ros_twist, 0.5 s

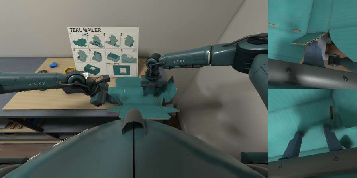R 447 -91 25, -15 0 -99, -2 -100 0, 50. L 371 98 60, 0 -60 -80, -100 1 0, 0. Base. Head 0 52. Camera 101 0 510, 62 0 -79, 0 -100 0

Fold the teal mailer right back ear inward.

right_twist: {linear: {x: 0.000, y: 0.000, z: 0.000}, angular: {x: 0.00, y: 0.00, z: 0.00}}
right_gripper: {position: 0.050}
left_twist: {linear: {x: 0.003, y: -0.140, z: -0.015}, angular: {x: -0.01, y: 0.00, z: 0.01}}
left_gripper: {position: 0.000}
cmd_vel: {linear: {x: 0.000, y: 0.000}, angular: {z: 0.000}}
head: {pan: 0.00, tilt: 0.00}
